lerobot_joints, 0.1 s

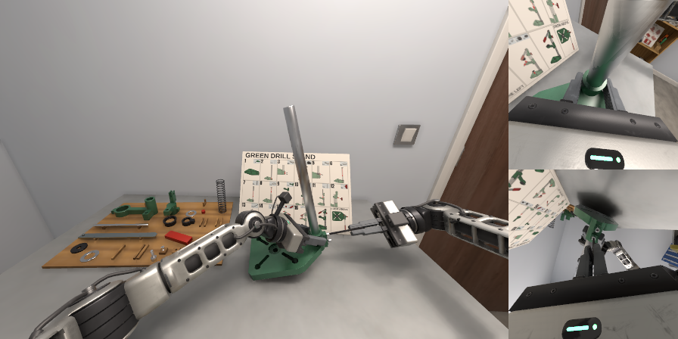R joints 74 66 -88 63 -14 81 43, 491 -319 118, 13 95 -27, -84 -4 -54, 4. L joints 59 1 -65 71 -95 38 -29, 502 -215 94, 15 -91 -39, -97 -20 9, 38. Torso joints 353. Base. Head -5 21. Camera 134 -8 445, 93 -8 -36, -8 -100 0
{"right_j1.pos": 73.6, "right_j2.pos": 65.8, "right_j3.pos": -87.8, "right_j4.pos": 63.5, "right_j5.pos": -14.3, "right_j6.pos": 81.0, "right_j7.pos": 43.0, "right_grip.pos": 4, "left_j1.pos": 59.0, "left_j2.pos": 1.5, "left_j3.pos": -64.8, "left_j4.pos": 71.0, "left_j5.pos": -95.0, "left_j6.pos": 38.5, "left_j7.pos": -29.5, "left_grip.pos": 34, "t1.pos": 352.9, "forward.pos": 0.0, "left.pos": 0.0, "turn_left.pos": 0.0, "pan.pos": -4.8, "tilt.pos": 20.9}

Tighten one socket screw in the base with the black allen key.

{"right_j1.pos": 71.9, "right_j2.pos": 65.6, "right_j3.pos": -84.7, "right_j4.pos": 63.4, "right_j5.pos": -16.0, "right_j6.pos": 81.2, "right_j7.pos": 17.0, "right_grip.pos": 0, "left_j1.pos": 58.7, "left_j2.pos": 1.7, "left_j3.pos": -64.7, "left_j4.pos": 71.4, "left_j5.pos": -95.0, "left_j6.pos": 38.0, "left_j7.pos": -29.8, "left_grip.pos": 1, "t1.pos": 354.4, "forward.pos": 0.0, "left.pos": 0.0, "turn_left.pos": 0.0, "pan.pos": -4.7, "tilt.pos": 20.9}
